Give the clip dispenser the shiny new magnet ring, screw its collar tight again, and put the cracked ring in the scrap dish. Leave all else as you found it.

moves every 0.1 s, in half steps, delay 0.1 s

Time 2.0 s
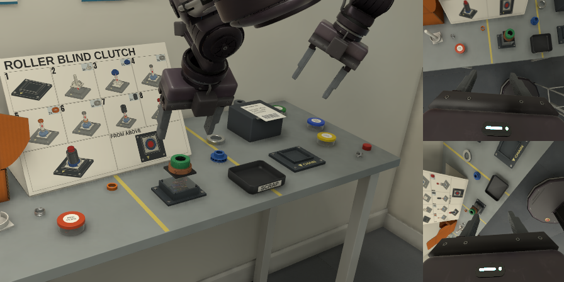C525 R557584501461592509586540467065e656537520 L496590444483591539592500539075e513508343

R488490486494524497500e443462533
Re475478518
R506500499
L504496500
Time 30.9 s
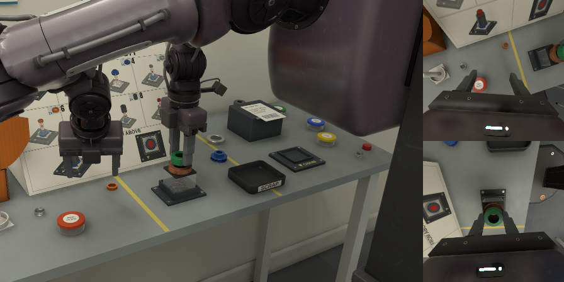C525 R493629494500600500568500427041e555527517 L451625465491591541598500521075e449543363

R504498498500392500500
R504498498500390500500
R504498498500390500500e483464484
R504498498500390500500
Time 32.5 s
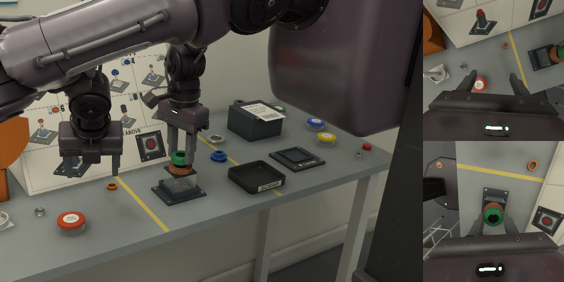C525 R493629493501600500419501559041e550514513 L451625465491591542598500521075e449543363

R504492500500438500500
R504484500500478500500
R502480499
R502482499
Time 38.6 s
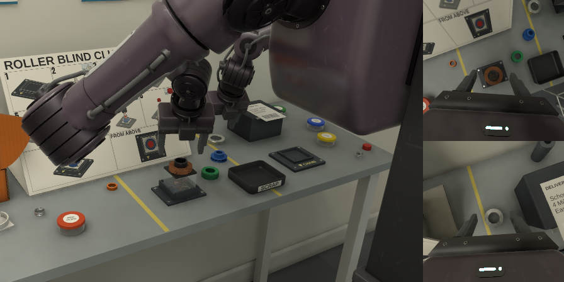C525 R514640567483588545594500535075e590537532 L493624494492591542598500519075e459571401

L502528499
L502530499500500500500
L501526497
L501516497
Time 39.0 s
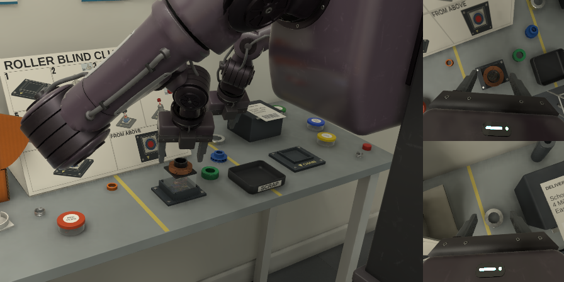C525 R514640567483588545594500535075e590537532 L493630494492591541598500519067e459571399

L501508497
L502504499
hold
hold
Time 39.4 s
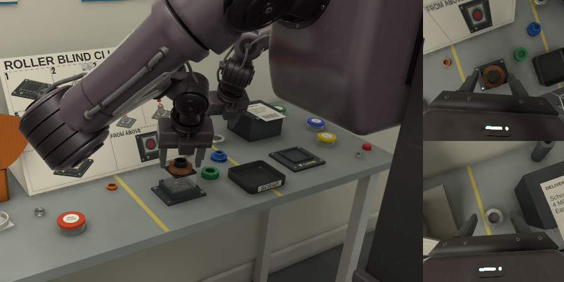C525 R514640567483588545594500535075e590537532 L493633494492591541598500519067e459571398

L501498497500500500477
hold
L501500497
hold
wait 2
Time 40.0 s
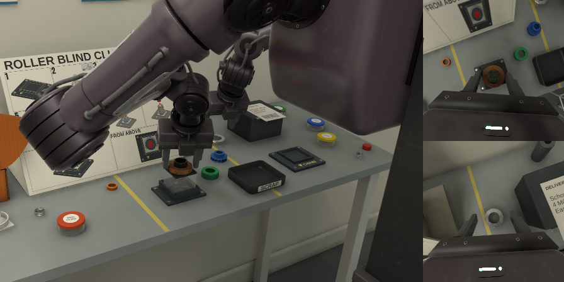C525 R514640567483588545594500535075e590537532 L493633494492591541598500519051e459571398

hold
L502498499500500500492
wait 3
R501506497500500500492
R501516497
R502526495
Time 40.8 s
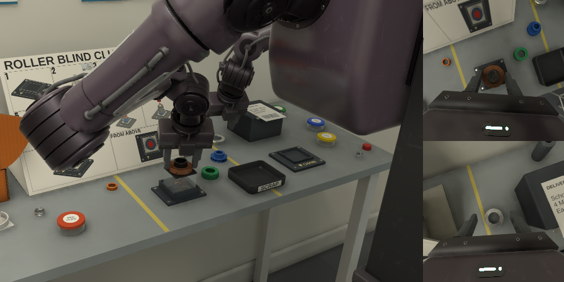C525 R514641567483588545594500535075e589538532 L493633494492591541598500519051e459571398

R503528496
R502524499
R501516497
R501506497
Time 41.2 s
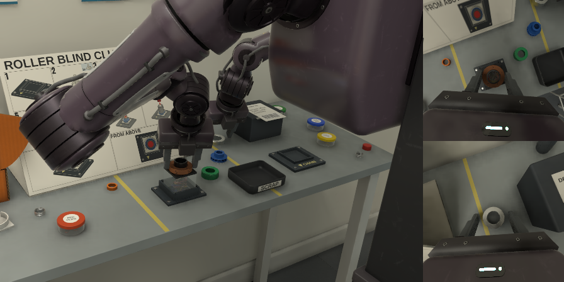C525 R514647567483588545594500535067e588541531 L493633494492591541598500519051e459571398

R501502497
hold
L499500498
R502498499500500500478
hold
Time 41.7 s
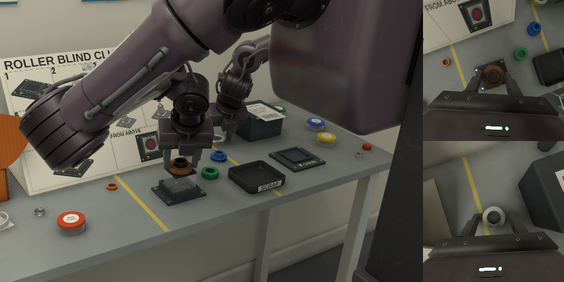C525 R514648566483588545594500535067e587542530 L493633494492591541598500519051e459571398

R502500499
hold
hold
hold
hold
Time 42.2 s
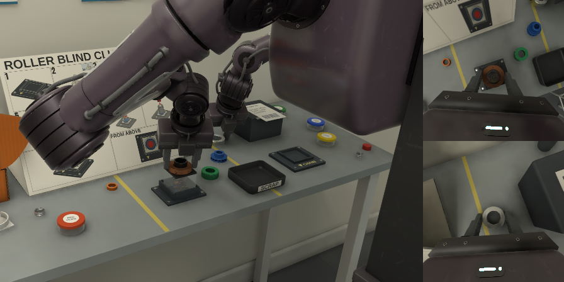C525 R514648567483588545594500535052e587542530 L493633494492591541598500519051e459571398

R501498497500500500492
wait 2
R501482497501498502500 L501486497
R500464496501494502500 L501472497
R495444482500486500500 L502464499e506506515
R489434463500478500500 L502462499e507506517
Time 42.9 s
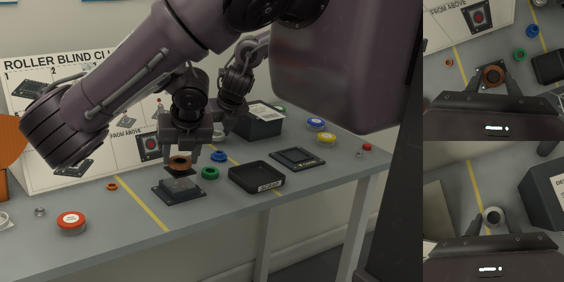C525 R513643566481587545592500539051e589540531 L493629494492591541598500519051e459571399

R482438437500470500500 L496458493
R476452417500468500500 L485458485500502500500
R472466406502468499500e490476503 L462468471500504500500
R469474401500466500500e487484500 L438480456500506500500
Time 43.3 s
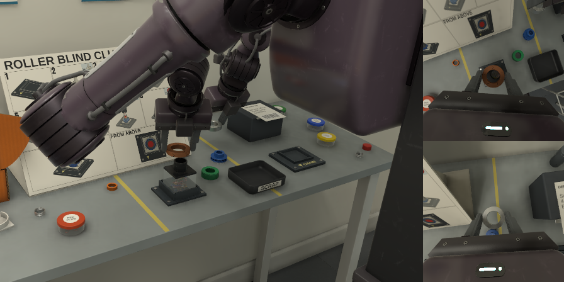C525 R509632551472587539581500558051e594532534 L490621492493591541598500518051e458571400

R468476399500466500500e482494496 L425494445500508500500
R471478400500468500500e480496497 L423502441500508500500
R471478400500468500500e473494496 L423504441500508500500
R474480401500468500500e469490496 L423506441500508500500
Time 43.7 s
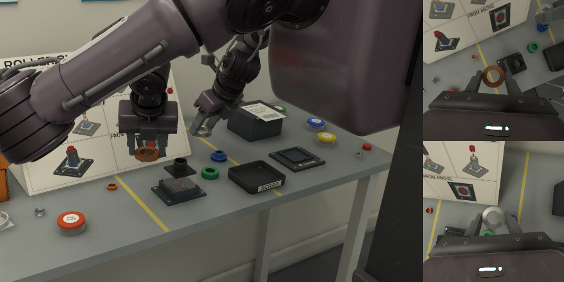C525 R502627529463587531564500577051e591529534 L474620480495591541599500512051e452561383

R474480401500468500500 L424514443500508500500
R472480401500466500500 L428522446500508500500
R473482403498468501500 L442536456500506500500
R477488410498470501500 L458546468501504502500
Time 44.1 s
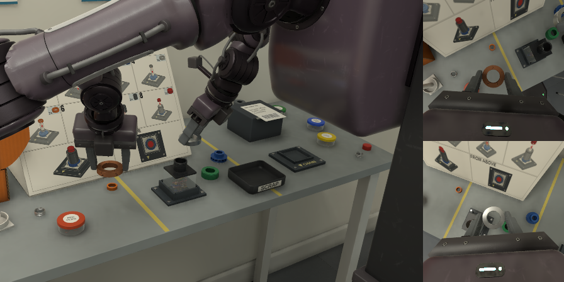C525 R496623507456587521543500590051e583528532 L457624468498591541600500506051e449548367

R485502431500476500500 L479542482501504502500
R491512453500484500500 L494530492
R497520477500492500500 L504516498
R502520495
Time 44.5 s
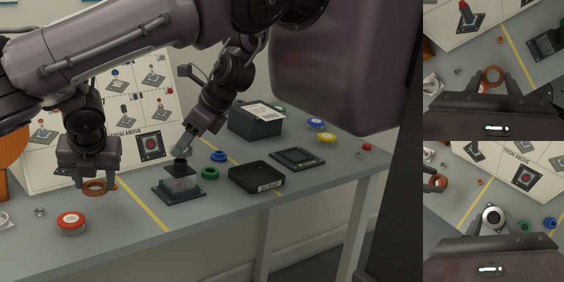C525 R492624494454588514528500596051e576529530 L453633465499591542600500504051e450546364

R504512500
hold
R502498499
hold
hold
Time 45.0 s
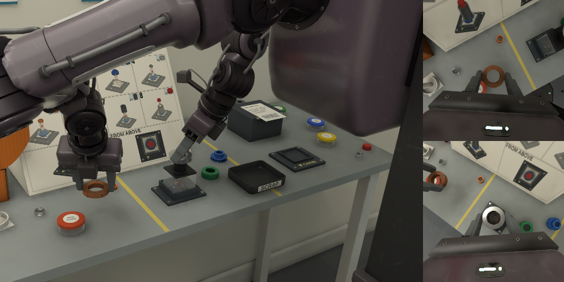C525 R492626493454588514528500596051e576531529 L453633465498591542600500504051e450546364

hold
R504498500
R505498502 L503496501
hold
L503498501
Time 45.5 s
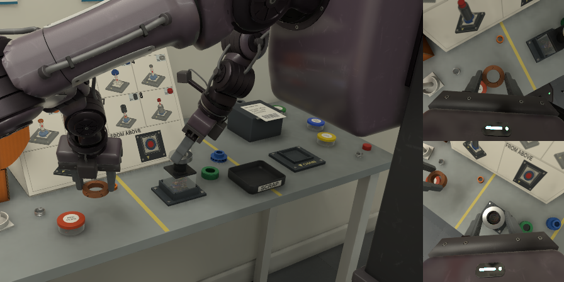C525 R492626494454588514528500596051e576531529 L453633465498591542600500504051e450547364

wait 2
L504498498
R502500499
R502502499
R503506501
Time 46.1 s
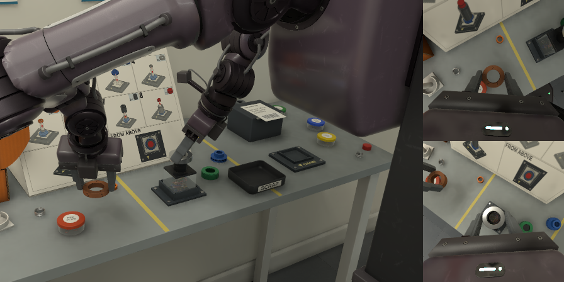C525 R492627494454588514528500596051e576531529 L453633465498591542600500504051e450547364

R503508501
R504508498
R504508498
R502508499
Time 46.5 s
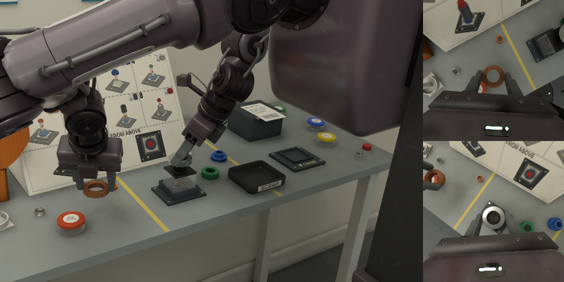C525 R492629494454588514528500596051e576532529 L453633465498591542600500504051e450547364

R503508501
R504508500
R504508498
R502508499
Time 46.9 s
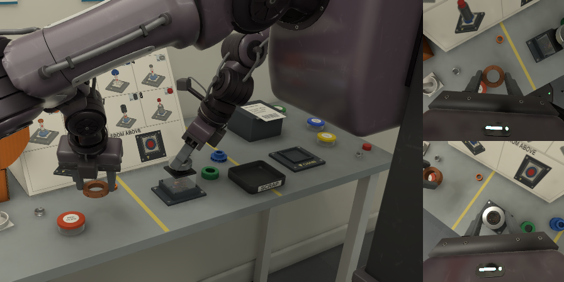C525 R492631494454588514528500596051e576533529 L453633465498591542600500504051e450547364

R502508499498500501516
R502508499
R503506501
hold
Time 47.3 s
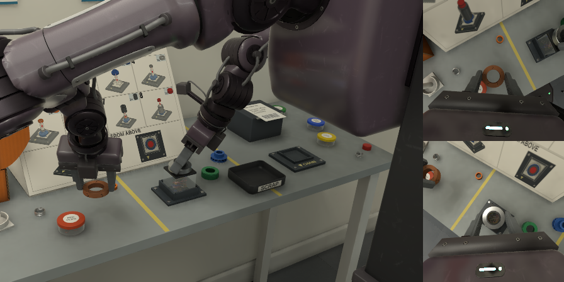C525 R492633494454588513528500596051e576534528 L453633465498591542600500504051e450547364

hold
hold
hold
hold
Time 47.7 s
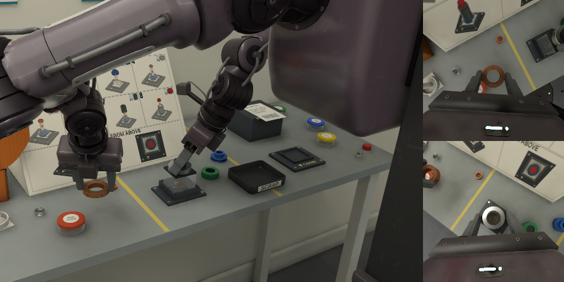C525 R492633494454588513528500596065e576535528 L453633465498591542600500504051e450547364

hold
R504482498
R504464500502498499500
R509450509504488491500
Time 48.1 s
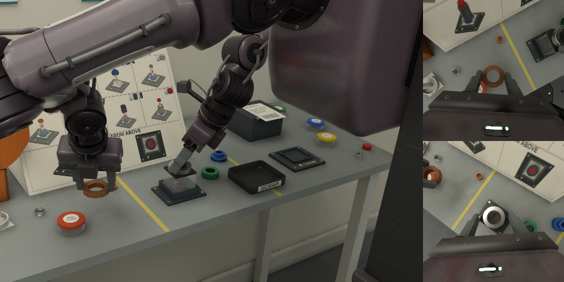C525 R492631494454588513528500596067e576534529 L453633465498591542600500504051e450547364

R520446521507478483497
R540466549507464471500
R558494571509450461500e510444510
R564522577506442460500e501458502 Le501504502
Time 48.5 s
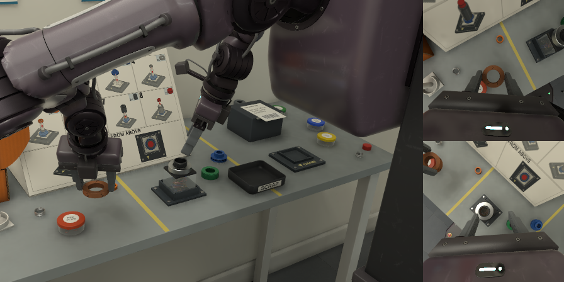C525 R498623501467594509506493600067e577524531 L453633465498591542600500504051e450547364

R559544573503442460500
R544562549501446463500
R529570525497452470500
R516560509496466480500
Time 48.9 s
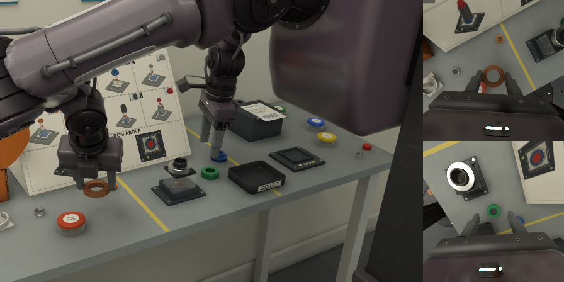C525 R509634515492600501462496592064e574519530 L453633465498591542600500504051e450547364

R508540502499482489500
R506520499500492496500 L504496500500502500500
hold
L503498501500500500500
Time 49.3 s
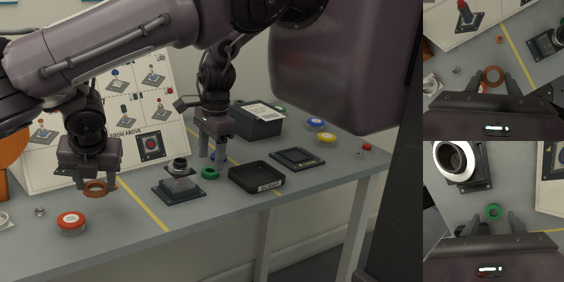C525 R510641515501600499450501587064e567524526 L453633465499591542600500503051e450547364

hold
R500500500500500500493 L502498499
R502514499501500502500
R504528500
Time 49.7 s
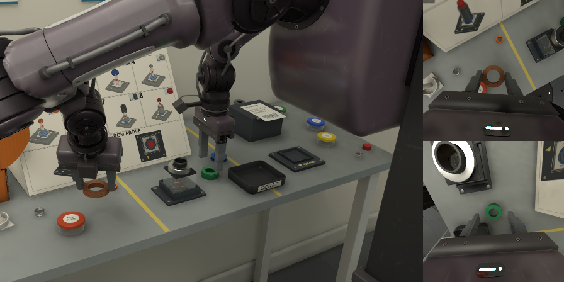C525 R510642515500600499450501587064e567524526 L453633465499591542600500503051e450547364

R503530501
R503524501
R502516499
R502508499
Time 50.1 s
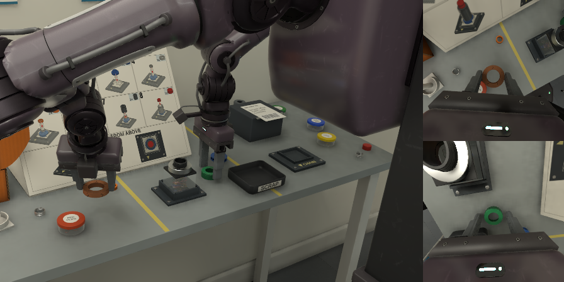C525 R510648516500600500450500587057e566528525 L453633465499591542600500503051e450547364

hold
R503500501
R503500501500500500469
hold
hold
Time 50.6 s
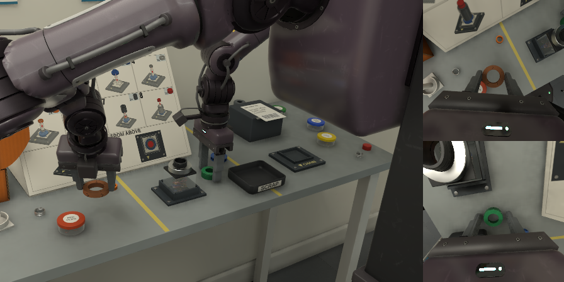C525 R510649516500600500450500587057e566530524 L453633465499591542600500503051e450547364

hold
hold
hold
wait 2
R502484499501498502500
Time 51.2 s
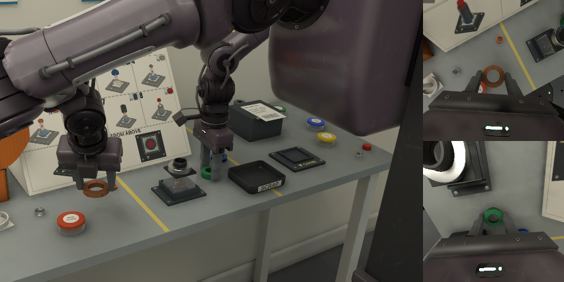C525 R510649515500600500450500587041e566530524 L453633465499591542600500503051e450547364

R502466499501494502500
R504444498500482500500
R503426496499468498500
R494412489499460498500
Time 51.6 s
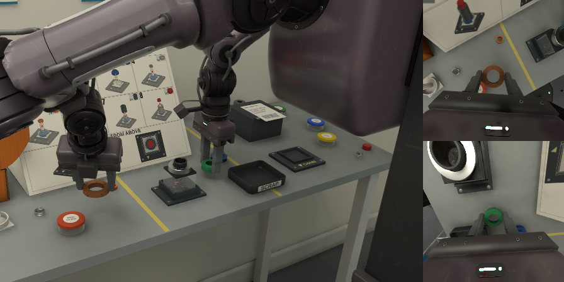C525 R510642515499600500444500583041e567524526 L453633465499591542600500503051e450547364

R486410478500456500500
R471424459500454500500
R456444440500454500500
R446468429500456500500
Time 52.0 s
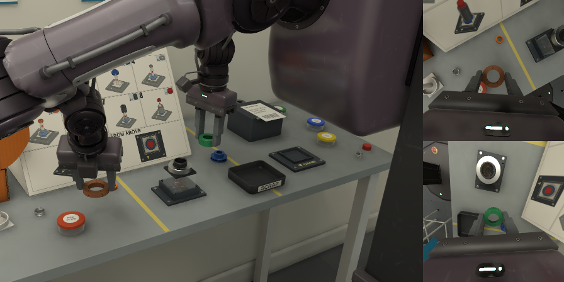C525 R506624510499600500420500561041e566511525 L453633465499591542600500503051e450547364

R445490427500458500500
R458514443500462500500
R473528462500470500500
R488530482498484501500
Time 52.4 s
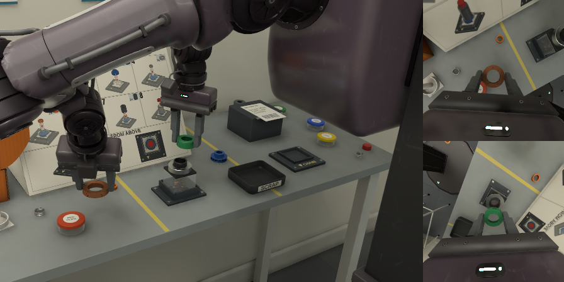C525 R495621496500600500405500532041e553509515 L453633465499591542600500503051e450547364

R499526494499494503500
R504514500
hold
hold
